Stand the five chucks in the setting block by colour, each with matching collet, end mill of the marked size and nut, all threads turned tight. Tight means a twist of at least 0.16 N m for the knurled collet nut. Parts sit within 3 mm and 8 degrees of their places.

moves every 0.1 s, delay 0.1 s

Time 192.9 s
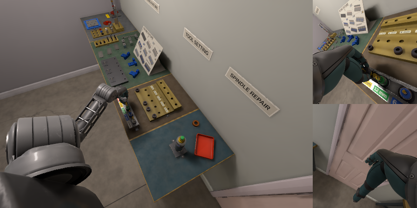C556 R588575165499600500589501546096t515488623i521606624m504606625r487607622e543592096 L450679378500600500465500406018t515470624i524437625m506437625r490460559e398636276 E563556

L500500500499556500500t502483495r500499498e454454540
L500500500500555500500r500499498
L500500500500555499500e487472543
L500500501500556499500
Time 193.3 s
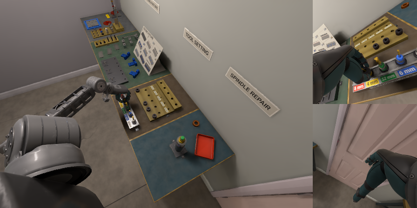C556 R589575165499600500589501546096t515488623i521606624m504606625r487607622e543592096 L450679378499600500414499448018t515470624i524437625m506436625r490459557e385622288 E563556

L500500501500557499500i498508497r500499499
L500500500500558500500
L500500500499555500500t501489497i499506498m500505498
L500500501499544500500t500497499i500502500m500502499
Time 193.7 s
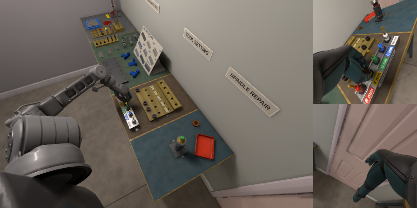C556 R589575165499600500589501546096t515488623i521606624m504606625r487607622e543592096 L450679378500600500406500533019t515470624i524436625m506436625r490458556e389614312 E563556

L500500500500528500500t500501500i501499500m500499500r500501501
L500500499500505500500t500503500i500497500m500497500
L500500499500484500500t500504500i500496500m500496500
L500501499500463500500
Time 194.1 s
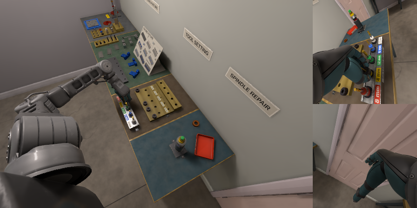C556 R589575165499600500589501546096t515488623i521606624m504606625r487607622e543592096 L450679378500600500411500546025t515473624i524434625m506433625r490459557e391613315 E563556

L500501500500450501500i500497500r500500502e481512456
L500501500500443500500i500499500r500501505
L500500500500443500500r500501506
L500500500500445499500m500499500r500501506
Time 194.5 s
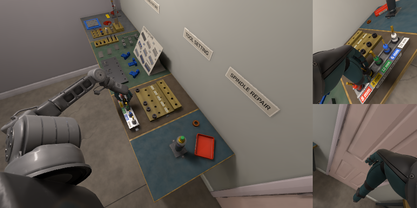C556 R589575165499600500589501546096t515488623i521606624m504606625r487607622e543592096 L450679378499600500401499484029t515475624i524431625m506432625r490460560e386617302 E563556

L501499500501447500500r500500504e501517460
L501499500501446500500r500500503
L502500500501445499500t500497500i500504500m500503500e531540461
L501501500500444499500t500495500i500505500m500505500
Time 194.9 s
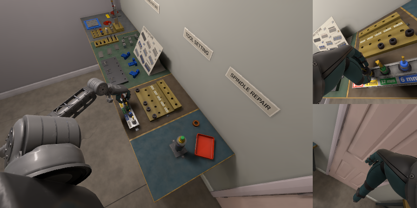C556 R589575165499600500589501546096t515488623i521606624m504606625r487607622e543592096 L450679378500600500446500416028t515475624i524432625m506431625r490460566e389628282 E563556

L501500500500445500500i500505500
L501499500500460500500t500501500i500506500m500505500
L501500500500481501500t500501500i499501500m500505500
Lt501496499i499501499m500501499
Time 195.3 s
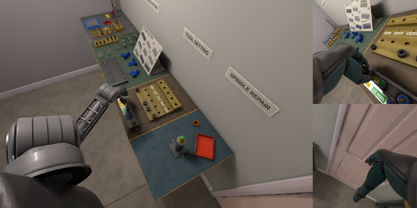C556 R589575165499600500589501546096t515488623i521606624m504606625r487607622e543592096 L450679378501600500498500400022t515474625i524437626m506436626r490460566e406641274 E563556

Lt501488497i499503498m500502498r500500498
Lt501482495i499507497m500504497r500500497
Lt501482495i499509498m500507497
Lr500500497
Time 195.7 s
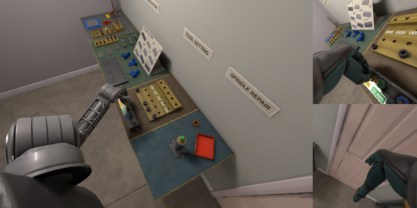C556 R589575165499600500589501546096t515488623i521606624m504606625r487607622e543592096 L450679378500600500498500400019t514470624i524437625m506436625r490460563e406641274 E563556

Lr500500497
L500500500500508500500
L500500500500529500500r500500497
L499500500500547500500
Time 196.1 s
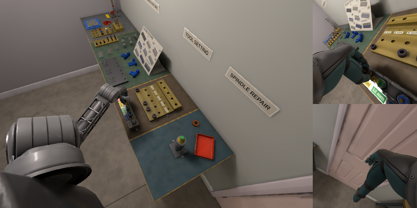C556 R589575165499600500589501546096t515488623i521606624m504606625r487607622e543592096 L450679378500600500482500402019t514471624i524438625m506436624r490460560e401637276 E563556

L499500500500555500500t503484495r500499497
L500500500499555499500e457450540
L500500500499554499500
L500500500500553499500r500499499e490472541
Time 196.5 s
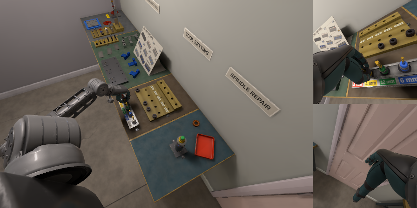C556 R589575165499600500589501546096t515488623i521606624m504606625r487607622e543592096 L450679378499600500420499440019t515470624i524438625m506436624r490459557e383619290 E563556

L500500500500555500500
L500500500500557499500
L500500500499558500500r500499499
L500500500500555500500t501488497i499506498m500505498
